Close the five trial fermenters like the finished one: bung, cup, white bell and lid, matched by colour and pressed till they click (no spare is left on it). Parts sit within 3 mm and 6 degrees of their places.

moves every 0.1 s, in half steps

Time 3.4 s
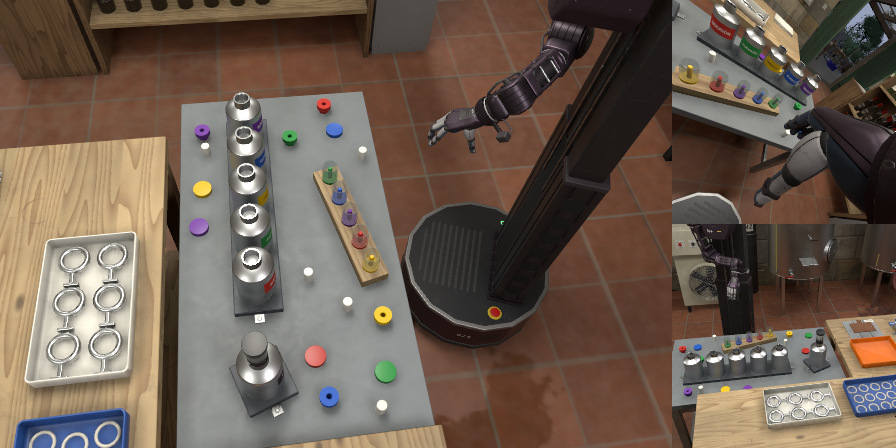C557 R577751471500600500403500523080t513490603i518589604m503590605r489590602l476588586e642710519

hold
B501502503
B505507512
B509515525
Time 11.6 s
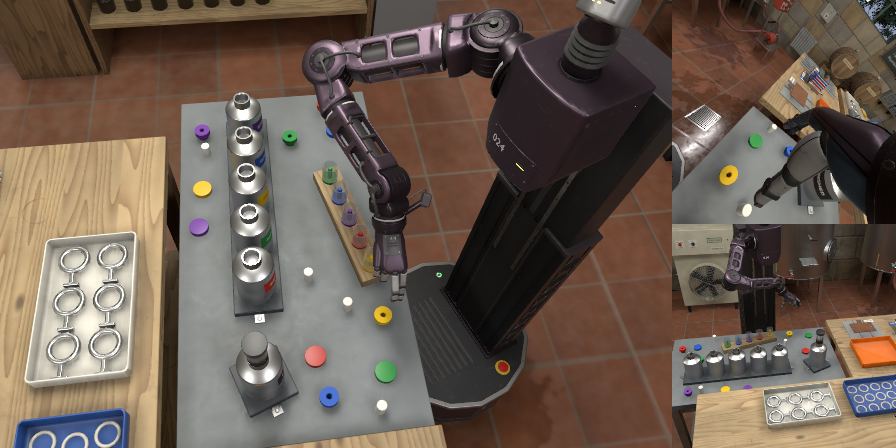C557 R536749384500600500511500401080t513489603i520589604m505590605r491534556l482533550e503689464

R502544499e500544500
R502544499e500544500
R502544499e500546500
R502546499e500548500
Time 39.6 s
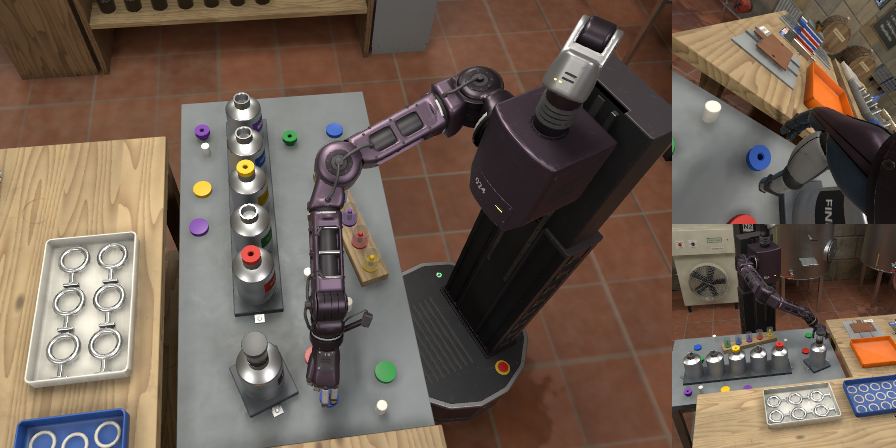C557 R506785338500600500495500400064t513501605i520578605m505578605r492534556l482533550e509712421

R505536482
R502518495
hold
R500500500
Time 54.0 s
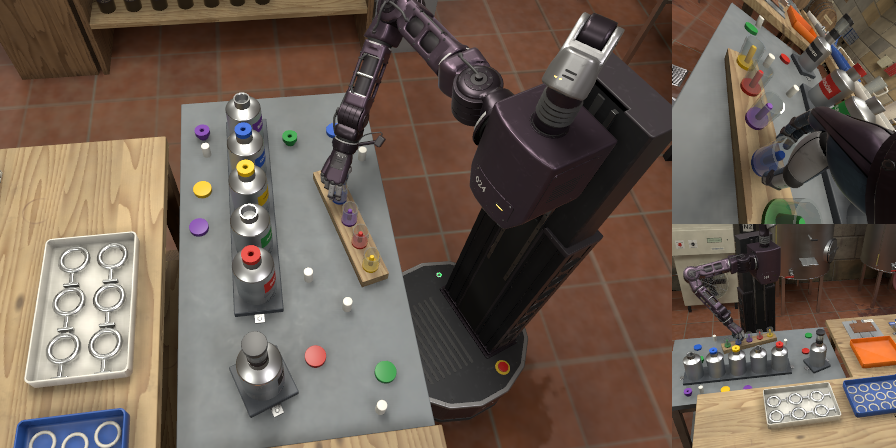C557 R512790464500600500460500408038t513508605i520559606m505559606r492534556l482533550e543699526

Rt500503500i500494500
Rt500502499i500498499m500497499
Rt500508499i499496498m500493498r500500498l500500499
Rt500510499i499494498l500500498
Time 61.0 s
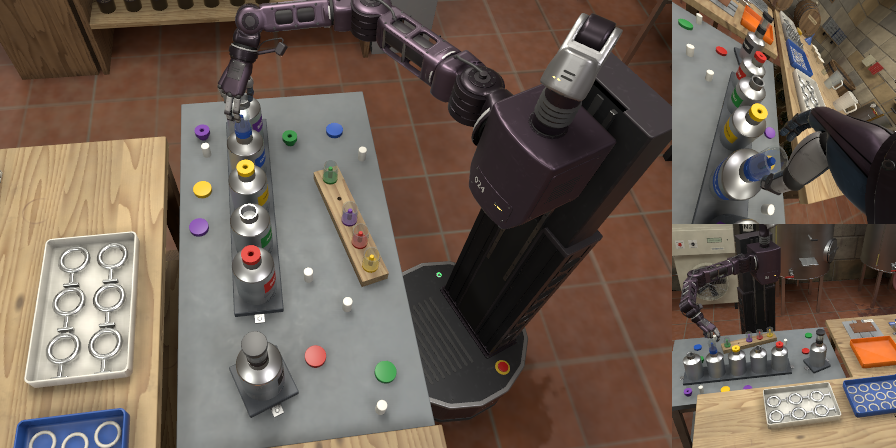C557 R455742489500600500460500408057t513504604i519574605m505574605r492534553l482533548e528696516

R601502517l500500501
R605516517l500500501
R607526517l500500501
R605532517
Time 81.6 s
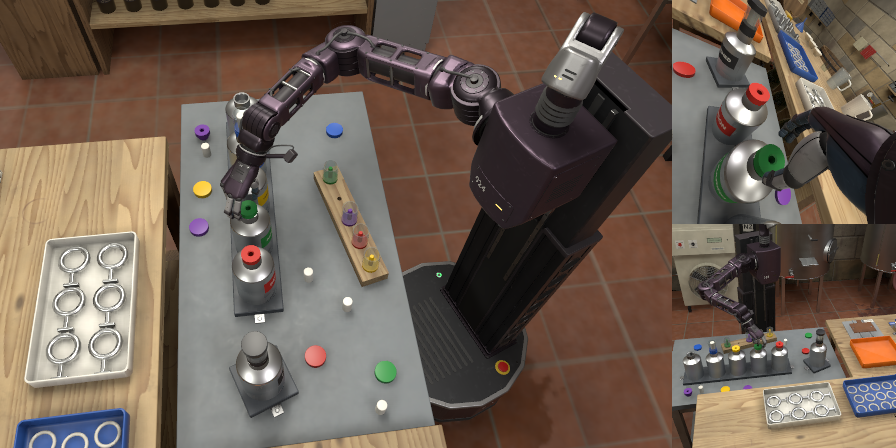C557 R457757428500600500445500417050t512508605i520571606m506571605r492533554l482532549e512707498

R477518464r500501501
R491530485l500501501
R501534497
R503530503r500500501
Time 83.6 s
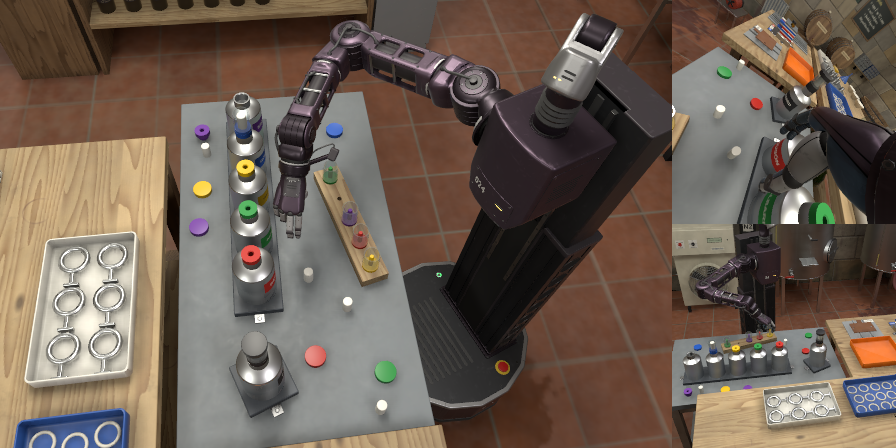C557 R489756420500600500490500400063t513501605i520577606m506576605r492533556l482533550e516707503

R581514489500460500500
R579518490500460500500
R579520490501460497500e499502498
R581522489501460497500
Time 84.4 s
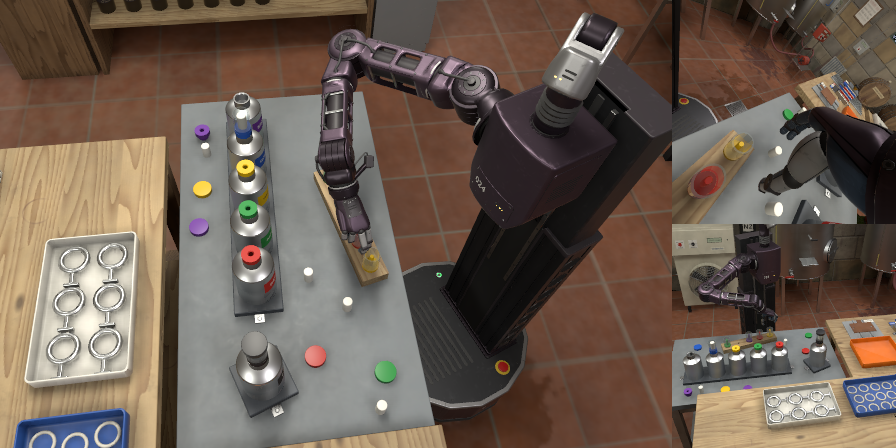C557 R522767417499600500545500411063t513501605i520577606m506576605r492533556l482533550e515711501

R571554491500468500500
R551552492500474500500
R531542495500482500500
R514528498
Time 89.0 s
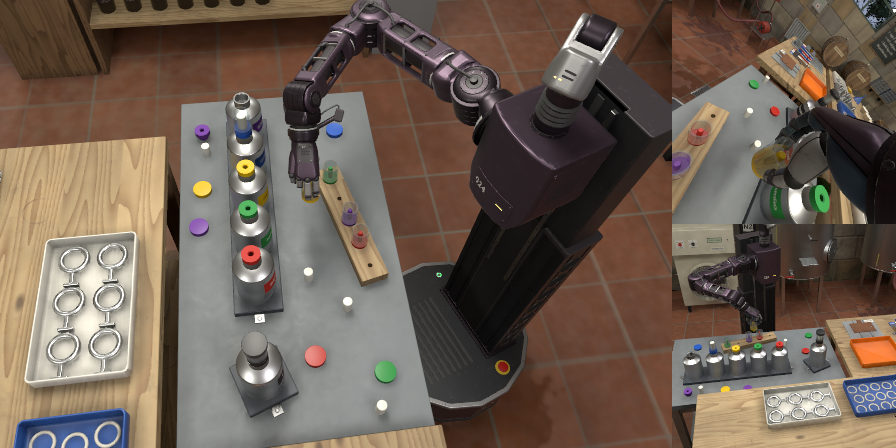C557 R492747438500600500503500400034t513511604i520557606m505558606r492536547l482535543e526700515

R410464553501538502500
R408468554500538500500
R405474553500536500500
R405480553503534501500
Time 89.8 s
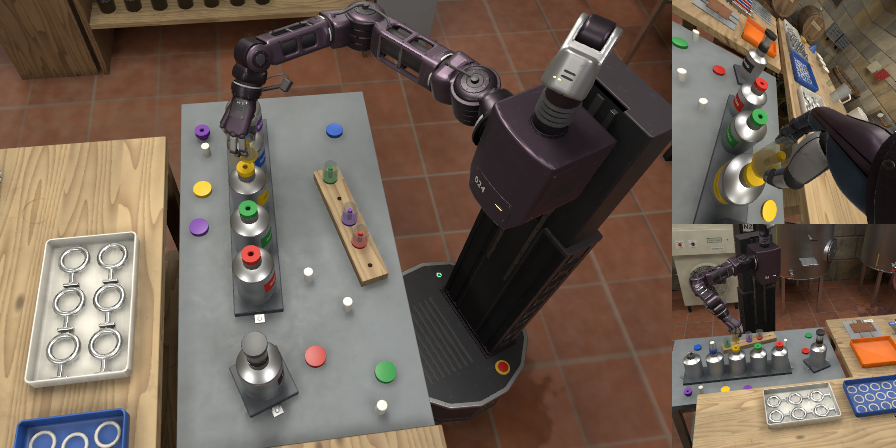C557 R456740459501600500462500408034t513511604i520557606m505558606r492536547l482535543e522700511

R477510513
hold
hold
R503500497
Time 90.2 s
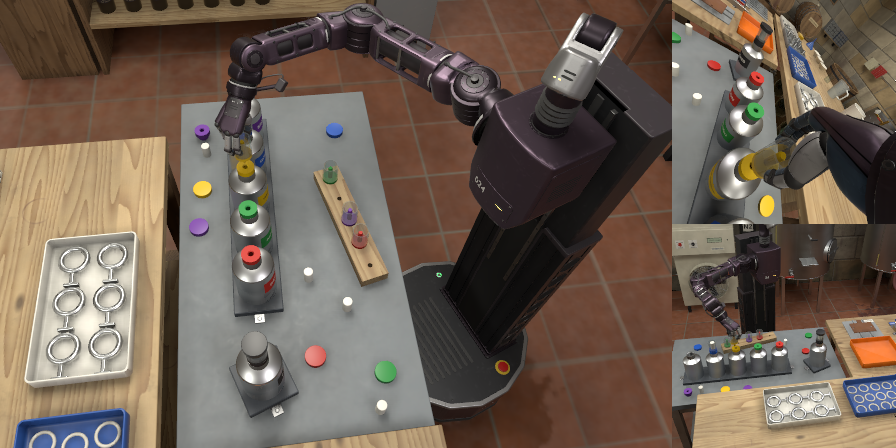C557 R454741460500600500461500408034t512510604i520557606m505558606r492536547l482535543e521701510

hold
hold
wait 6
R502508495t501528493i498486495m500486494l500500501e501492502
R503520492t504542485i497479491m500479490e503498501
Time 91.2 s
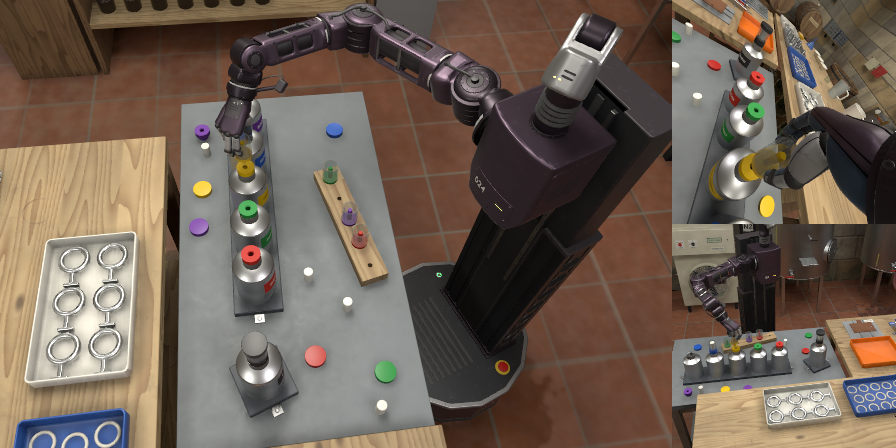C557 R454742459500600500461500408034t512511604i520557605m505558605r492536547l482535543e521700510

R502524495t505546481i497477490m499477488
R503524497t506547480i498476490m498476488
R502526499t507548480m496477489l500500499
R504532498t506541486i501480493m498480492r500501499
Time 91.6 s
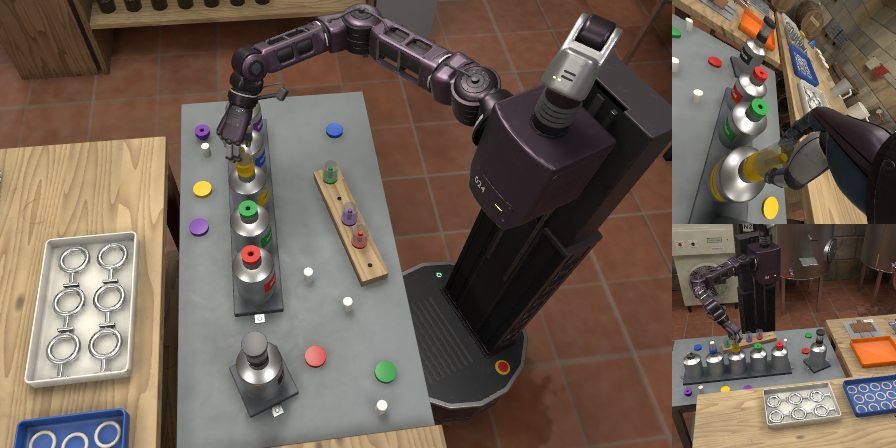C557 R455748459500600500461500408032t513511605i513556605m502556605r492536547l482535543e521701510

R501536497t502536489i505481494m502484493
R501536497t499536489
R502534499t499538487m500483492
R503540501502500499500t503542484i497480492m499480491
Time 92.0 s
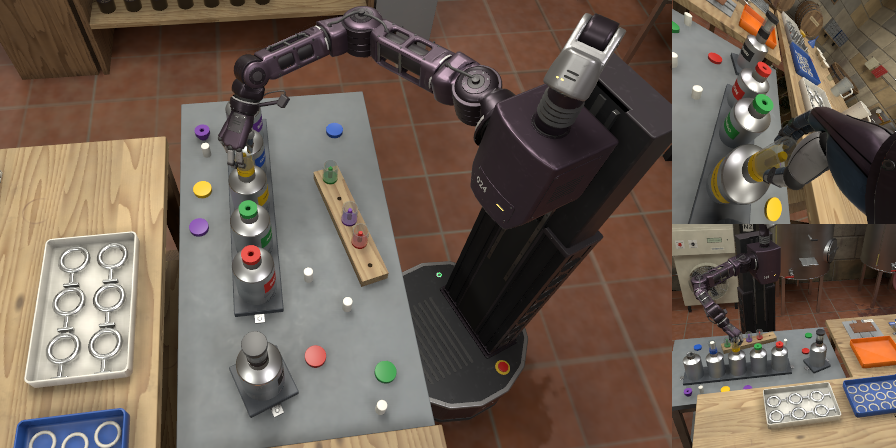C557 R455752458499600499460499408032t512510604i521554605m505556604r492536547l481535543e520703510

Rt505546481i496479491m499479490
Rt506548480i496478491m500478490
Ri495480491
hold
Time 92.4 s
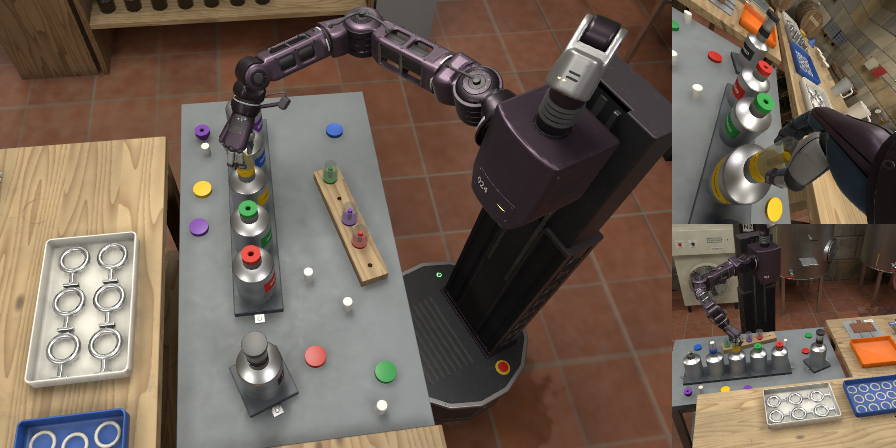C557 R455753458498600499460499408031t511511604i522553605m504556604r492536547l481535543e521703510

hold
R500510500t502526494i492491497m500488496
R500494500t499500500i495501501m499499500
R500494500t500498500i497504501m499501500
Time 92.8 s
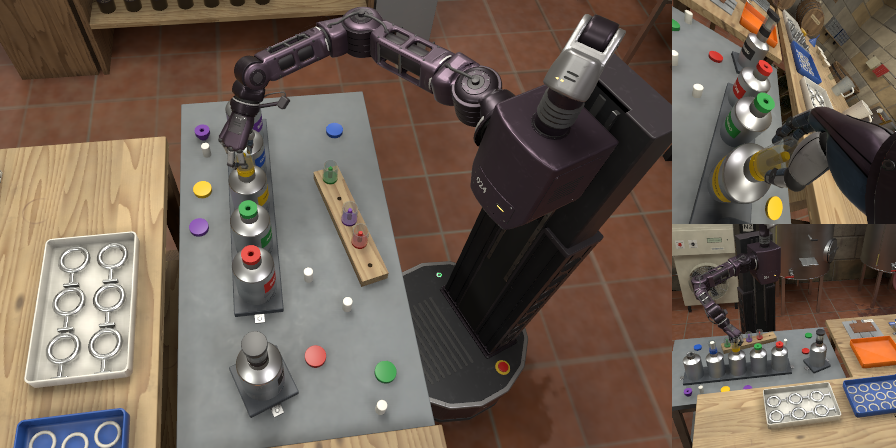C557 R455752459500600500460500408032t511510604i523553605m504557604r492536547l481535543e521703510

Rt500496500i499504500m500503500
R501496502t500493499i500513499m500510500r500500501l500500501
Rt501490499i499522499m501518500r500497503l501499504
Rt501496500i497519499m501514500r500499504l500499503
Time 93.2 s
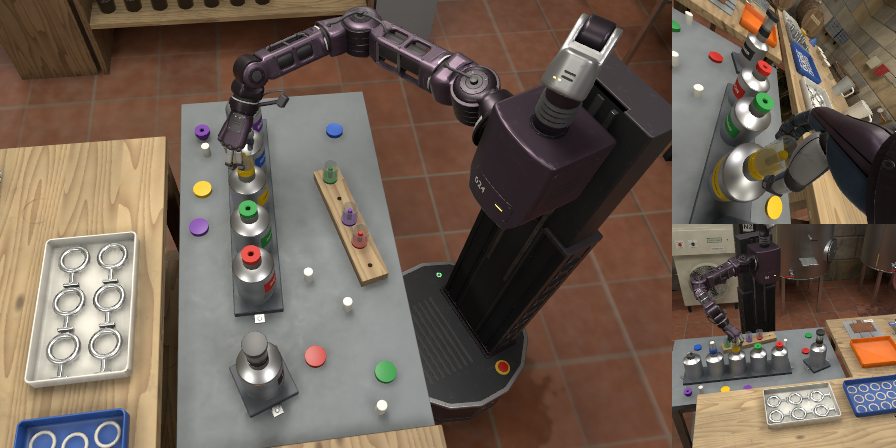C557 R454752459500600500460500408052t511503603i523566605m504568605r492536548l481534544e521703510

Rt501501501i497509501m501507501r500498504l501499505
R503478497t501501501i498503501m501503501r500499505
R503444497l501499503
R519434502500496500500r500500503
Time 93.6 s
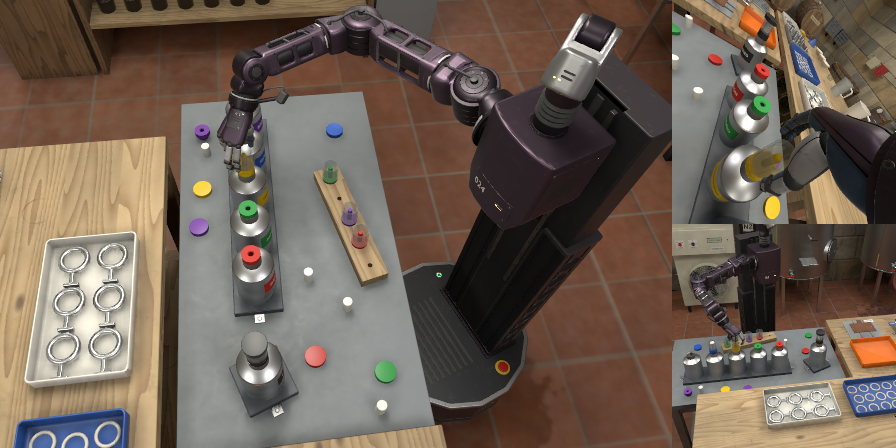C557 R455747459500600500460500408062t513502604i520577605m505576606r492533554l482533549e521702510

R550454512500490500500m500501500l500500501
R578484521500482500500l500500501
R592504528500476500500
R598518530500472500500
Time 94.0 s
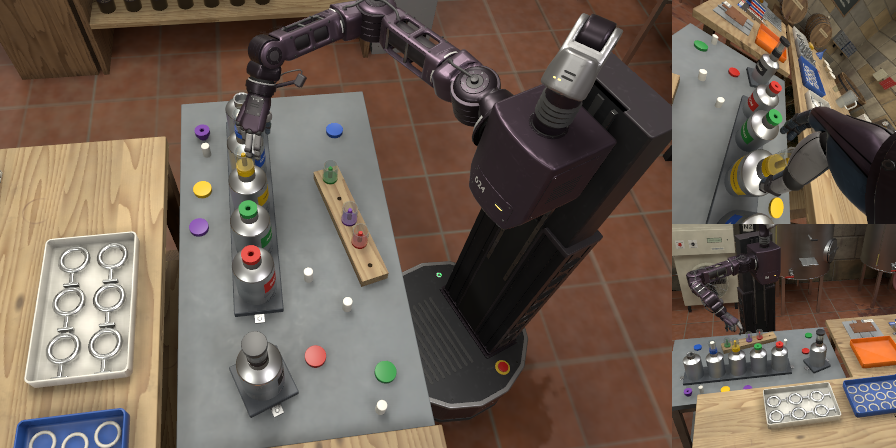C557 R468742463499600500471500404063t513501604i520577605m505577606r492534555l482533550e530698518

R596530531499470498500
R591538530501468497500
R588544532501466497500
R584552534499466498500
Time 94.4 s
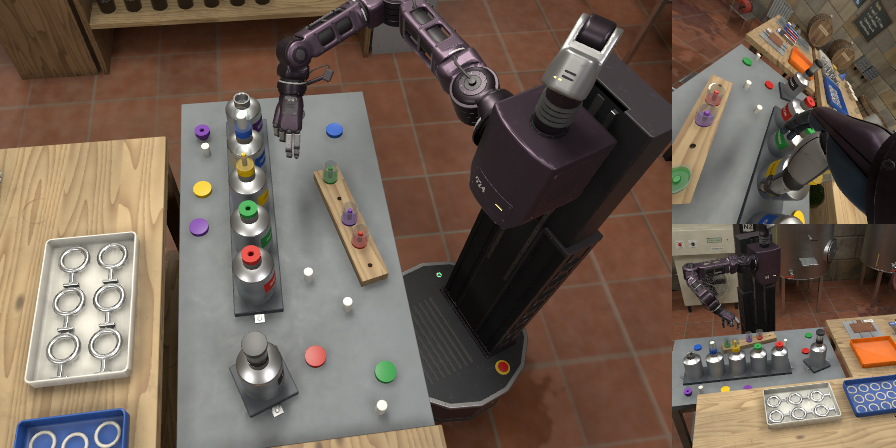C557 R486749470500600501493501400063t513501604i520577605m505577606r492534555l482533550e541693525

R578558535499468498500
R571566533500468500500e525496511
R562576533500468500500e514506507
R548578526500474500500
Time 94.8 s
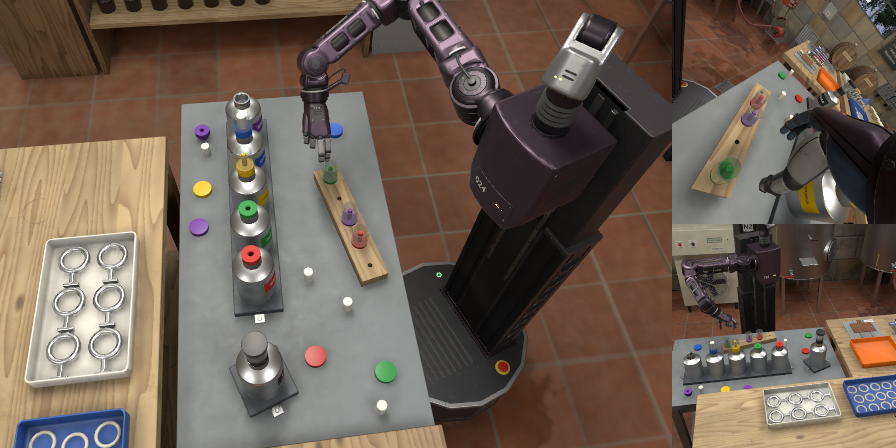C557 R501763477499600500516500401063t513501604i520577605m505577606r492534555l482533550e547691528

R534576522502478499500
R521564512502484499500
R510546507502490499500
R503528501500494500500
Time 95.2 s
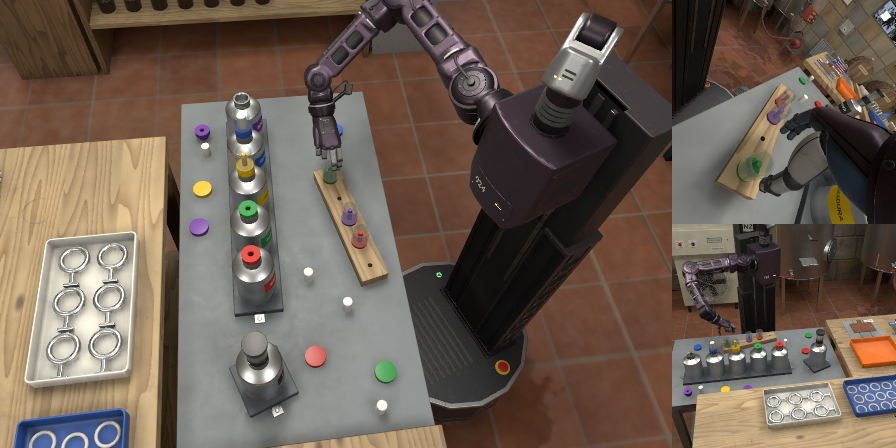C557 R506776481500600500527500404063t513501604i520577605m505577606r492534555l482533550e544694527

hold
hold
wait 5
R499500498
hold
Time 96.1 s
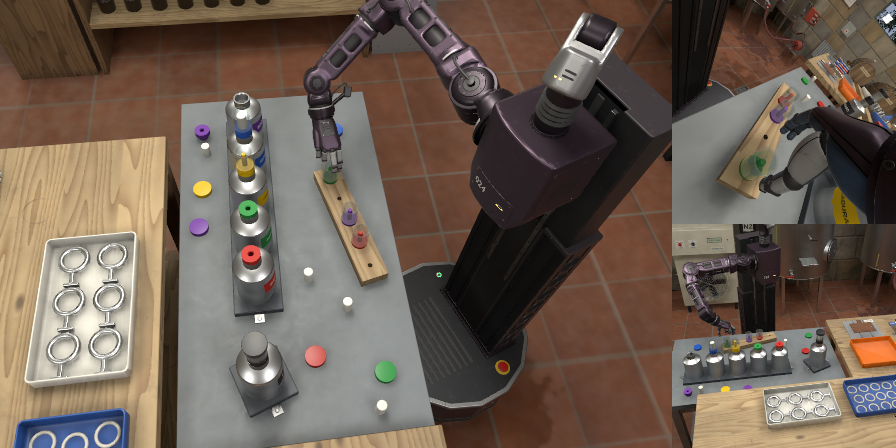C557 R506777481500600500528500404063t513501604i520577605m505577606r492534555l482533550e543694526

hold
hold
R499530498t500506500i500496500m500495500
R499560498
R500566500i500496500m500495500
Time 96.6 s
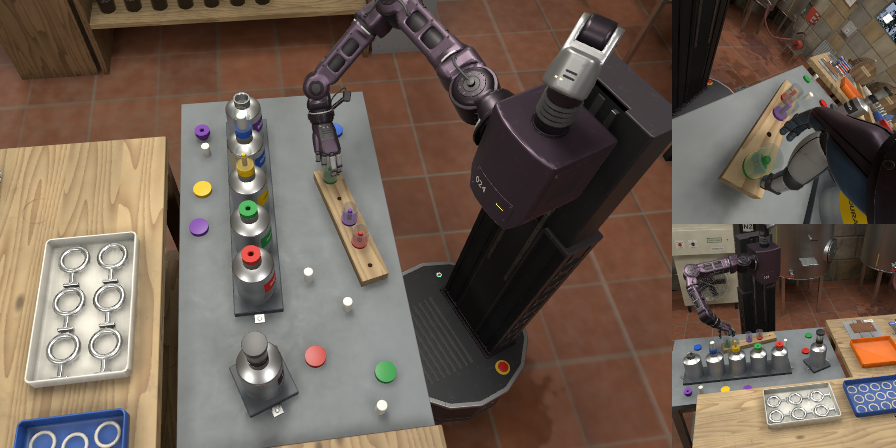C557 R506783481500600500528500404056t513505604i520574605m505573606r492534555l482533550e540696525

R500550500t500505500i500496500m500495500
R502526499t500505500i500496500m500495500
R501508497i500495500m500495500
R501500497t500504500i500495500m500495500
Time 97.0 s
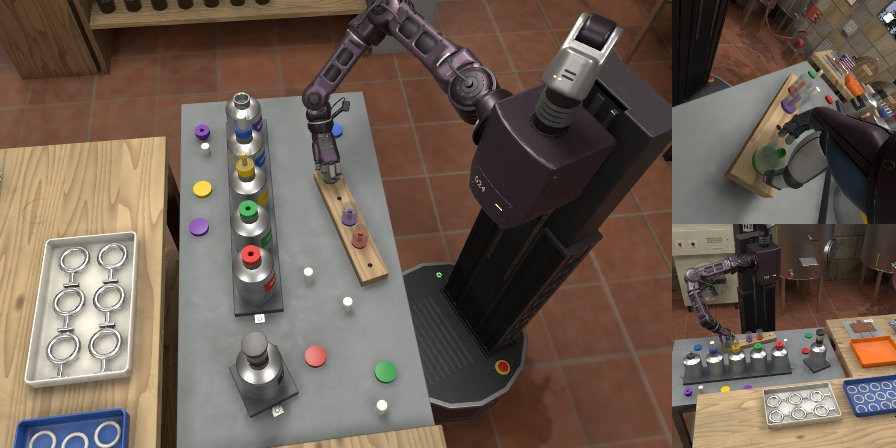C557 R506790481500600500528500404045t513511604i520569605m505568606r492534555l482533550e537699523

Rt500504500i500495500m500494500
Rt500504500i500495500m500494500
Rt500504500i500495500m500494500
Rt500499500i500495500m500500499
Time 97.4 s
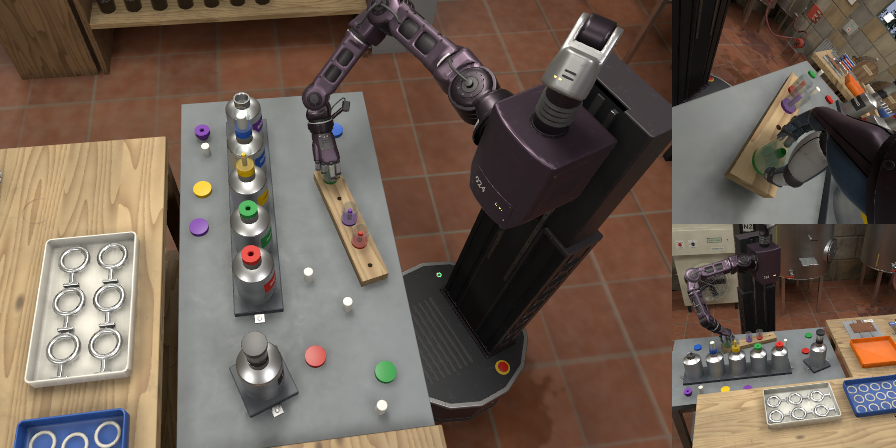C557 R506790481500600500528500404037t513513605i520563606m505562606r492534555l482533550e537699523

Ri500494500
Rt500503500i500499500m500497499
Rt500511499i499497499m500494499r500500499l500500499
Rt501514498i499496499m500493499r500500497l500500498
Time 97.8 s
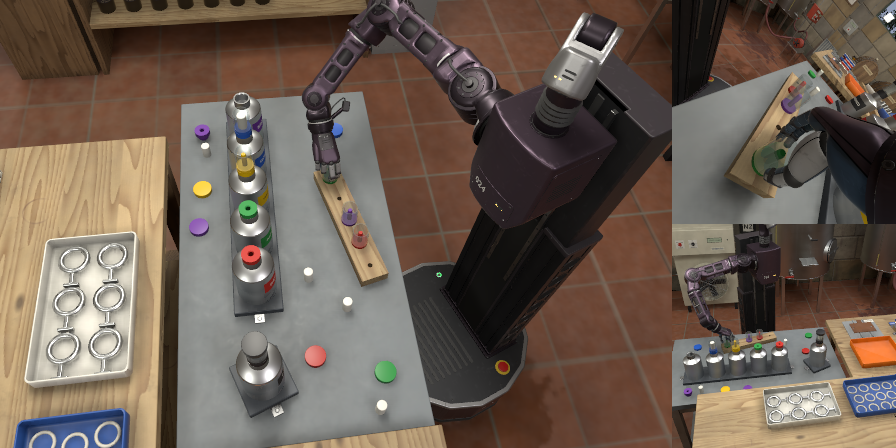C557 R506790481500600500528500404036t513512605i520561606m505561605r492534555l482533550e537699523

R501482497t500509499i499497499m500496499l501500498
R501452497t501510499i500496499m500495499l501500498
R492428488500504500500t501511498i499495499m500493498r500500498l501500498
R477420475500510500500r500500498
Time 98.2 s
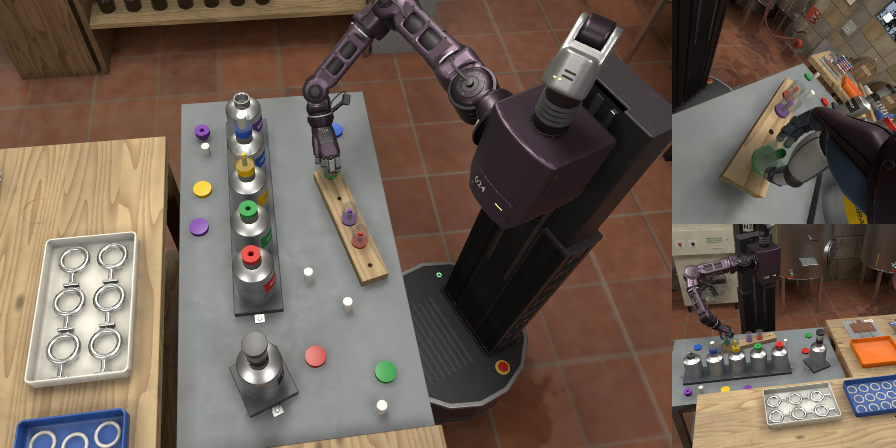C557 R505782480500600500527500404035t513513605i520561605m505561605r492534552l483533547e541696525

R462422456500518500500t500512498r500500498l500500498
R449424442502524499500t500513498i499494499m500493498r500500498l500500498
R440428433500528500500t500515498m500492498r500500498
R436432428500530500500i500493499r500501498l500501498
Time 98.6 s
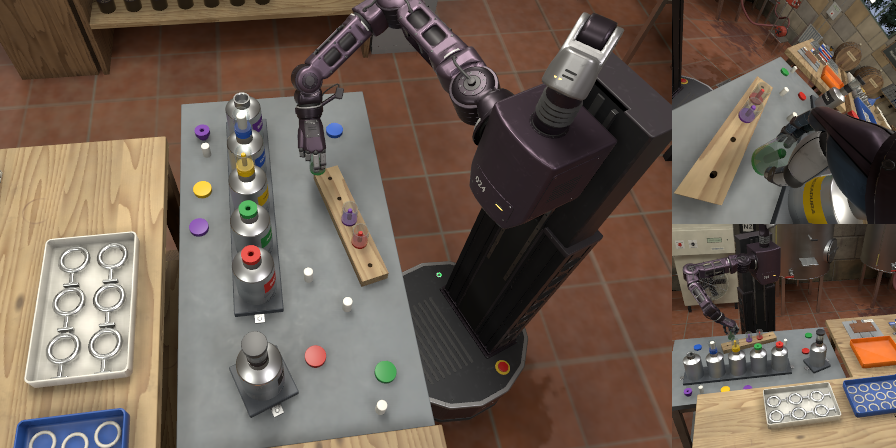C557 R495766470500600501512501401035t513514604i520561605m505561605r492533549l482533545e540695525

R433434427500532500500
R432438425500534500500t501515497m500491497
R430442425498534501500r499501499l500501499
R430446425500534500500
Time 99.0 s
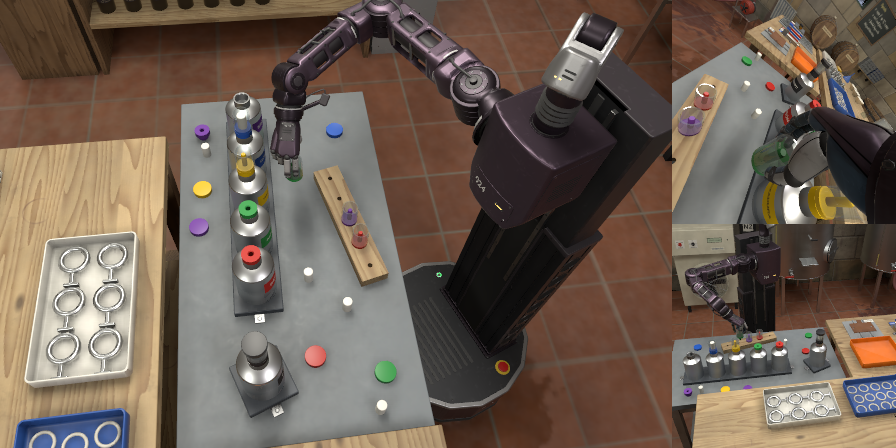C557 R481754455500600500489500401034t513514605i521561605m505561605r492535548l482534544e531698519

R429448423500532500500
R428452421500532500500e438504447
R433460423498528501500r500501499
R439466429499522503500
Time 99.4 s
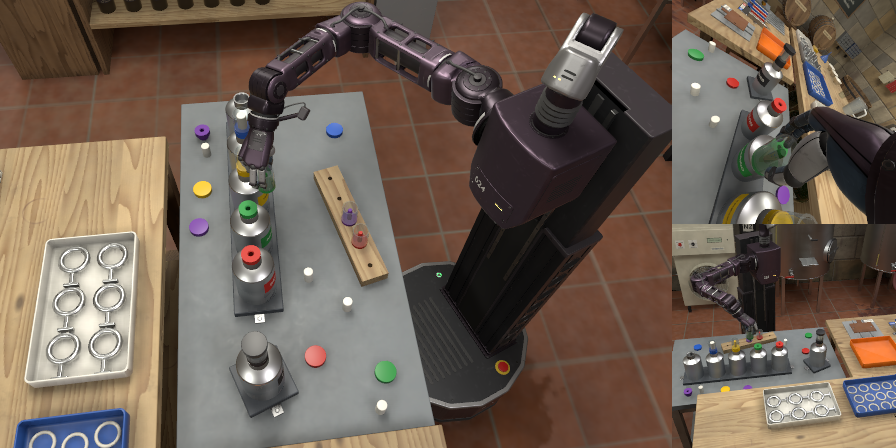C557 R467744439501600500468500405034t513514604i521561605m505561605r491535547l482535543e519700508

R452480443501516502500
R464492460501510502500
R480498476500506500500
R493500490
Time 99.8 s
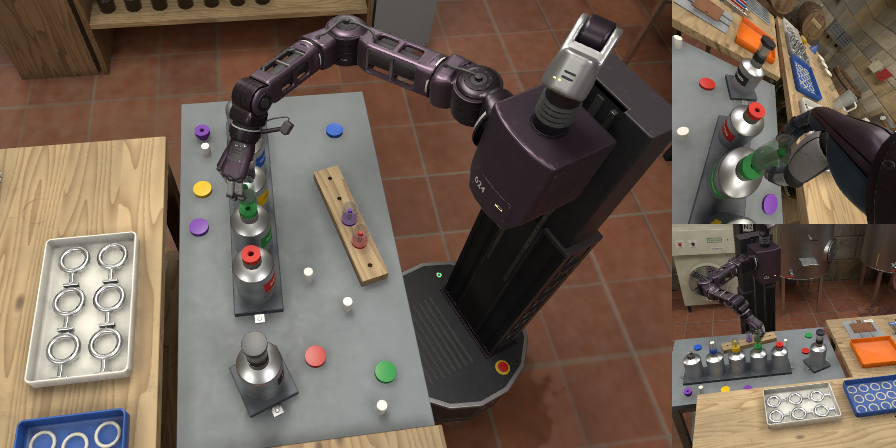C557 R459741431500600501461501408034t513514604i521561605m505561605r491536547l482535543e512700499

hold
hold
hold
hold
Rt502516497
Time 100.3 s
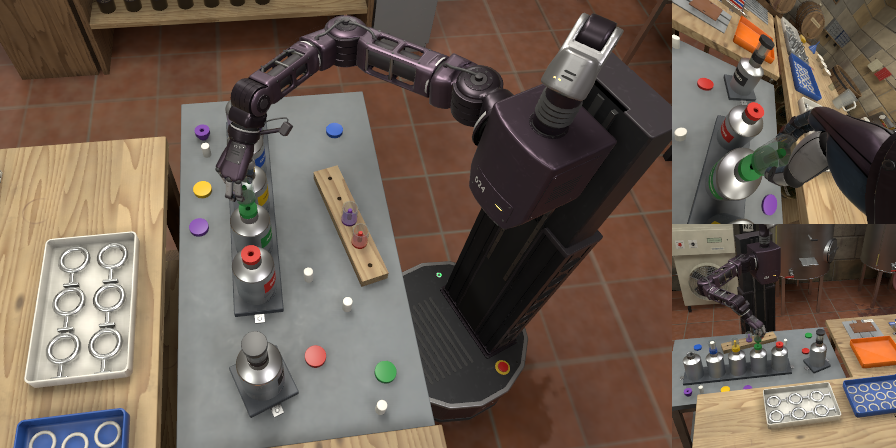C557 R458742430500600500460501408034t513514604i521561605m505561605r491536547l482535543e512700499

hold
hold
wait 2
R504498500
hold
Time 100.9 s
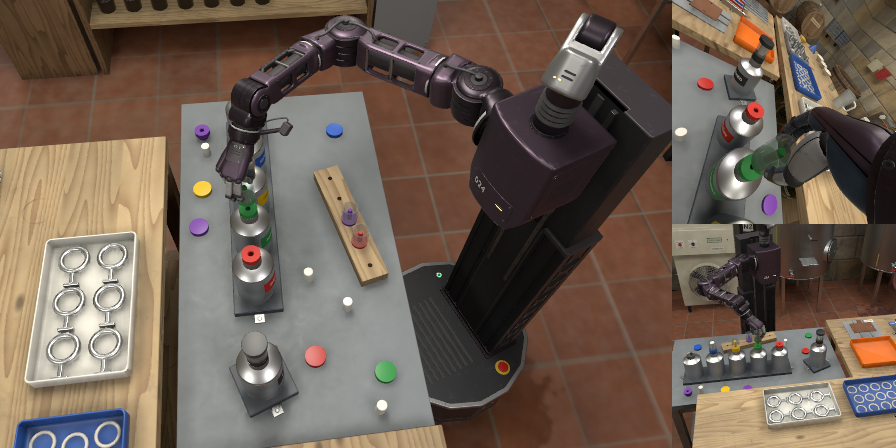C557 R458742430500600500460500408034t514514604i521561605m505561605r491536547l482535543e512700499

hold
hold
R500510500t502527493i498488497m500486495r500500501
R500522500t504541483i497480493m499480491
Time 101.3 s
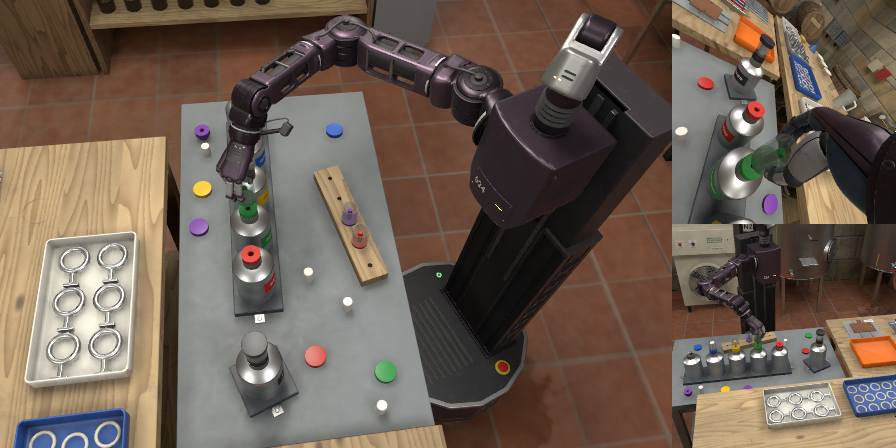C557 R458743430500600500460500408033t514514604i520561605m505561605r491536547l482535543e512701499

R500526500t505544480i497478492m499477490
R502524499501500502500t505545479i497476492m499476489
R502526499r500500499
R504532498
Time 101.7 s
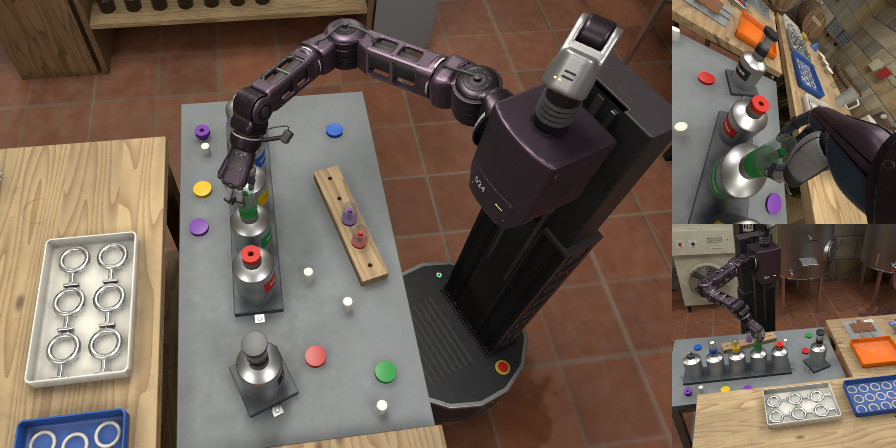C557 R458749431500600501460501408030t516515605i520561605m498556604r492536547l482535543e512702499

R502536499t503545478i497475491
R502538499
R502536499500500500500
R502542499i497476492m506482492r500501500
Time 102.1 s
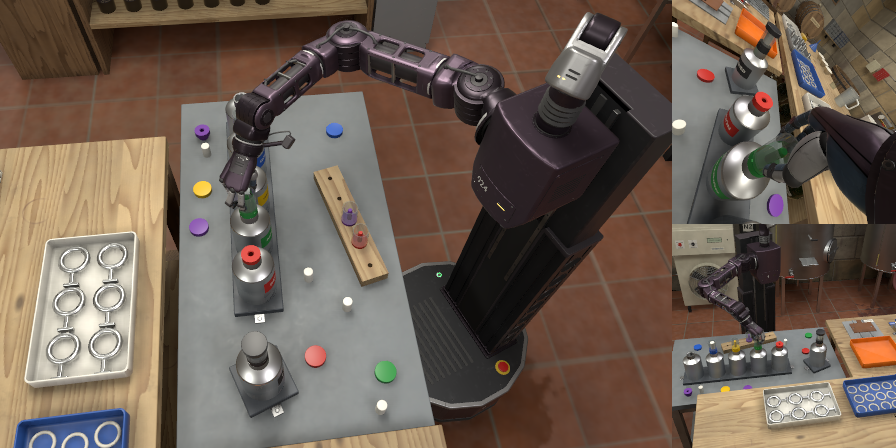C557 R458752431498600499460499408030t516515604i520560605m498556603r492536547l482535543e512704499

R500542500
hold
hold
hold
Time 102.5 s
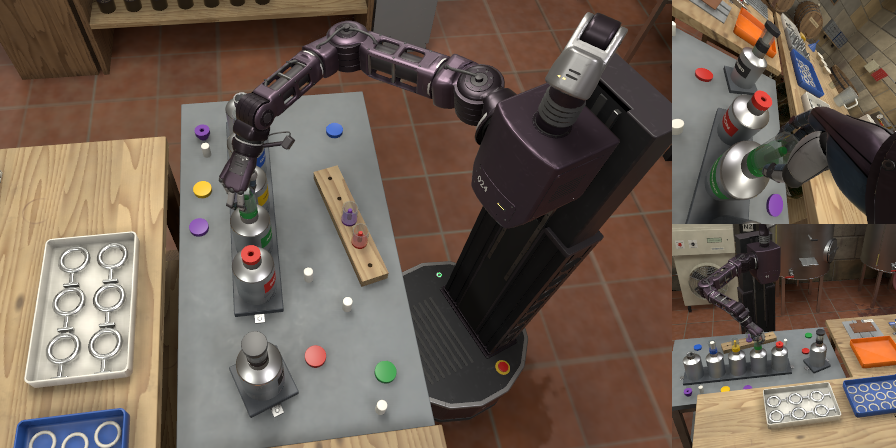C557 R458752431498600499459498409031t516515604i522560605m502558604r492536547l482535543e512705499

R504516498t500525493i498488497m501489496
R504498498t501500500i499500500m500499500
R504496498t501498500i500502500m500501500
R504498498t501497500i500504500m499504500
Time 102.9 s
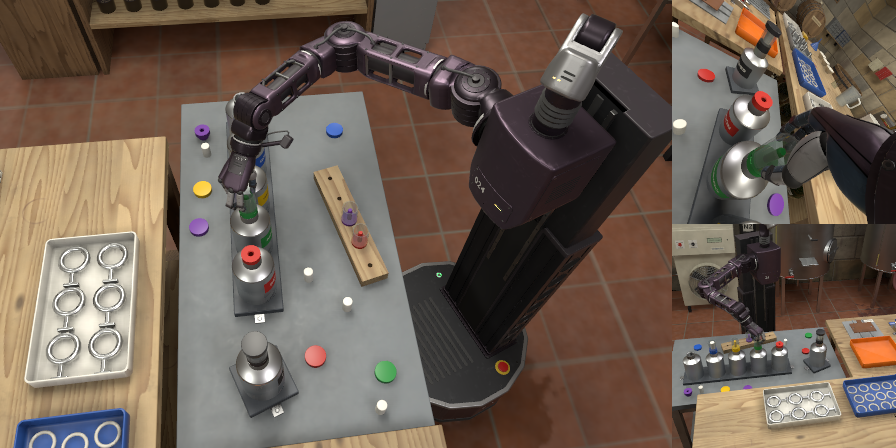C557 R458752431500600500460500408036t517512604i521562605m502559604r492536547l482535543e512704499

Rt499491499i500510500m500511500r500500501l500500501
Rt497488499i499515500m501518501r500498505l501498502
Rt497492500i499509500m503512501r500499503l500499504
Rt497499501m503505501r500498505l500499503
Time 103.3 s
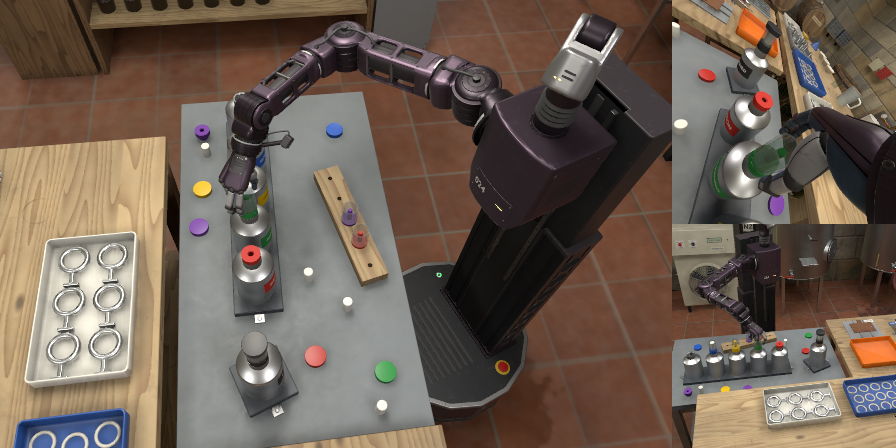C557 R458752431500600500460500408060t514502604i521575605m504575605r492535551l482533546e512704499

R502478499r500499504
R502442499r500499504l500500501
R518438487r500500502l500500501
R547470467500498500500t500501500i499500500r500500501l500500501e503484507
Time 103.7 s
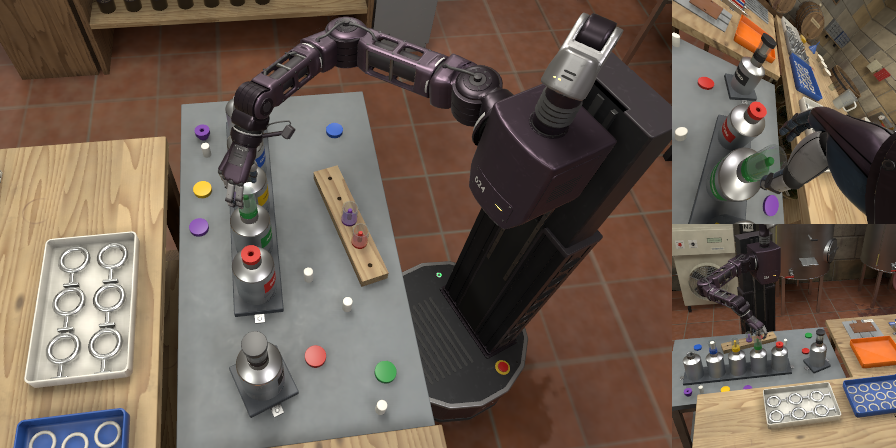C557 R460743429500600500460500408057t513504605i520574605m505574605r492534555l482533547e512702500

R569506453500496500500l500500501
R579528446500494500500l500500501
R582540444500494500500l501500502
R581546442500494500500
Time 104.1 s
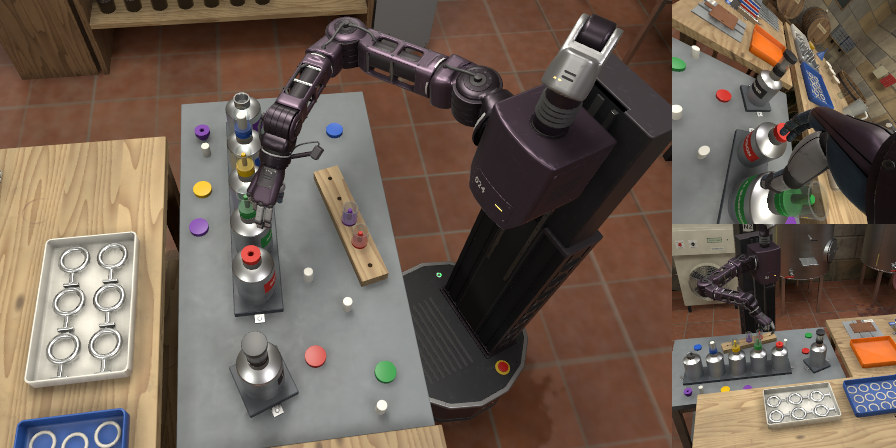C557 R476749418499600500464500407057t513505605i520574605m505574605r492534555l482533549e512702500

R580548443499494498500
R579552446499492498500
R579556446500492500500
R577558447500492500500
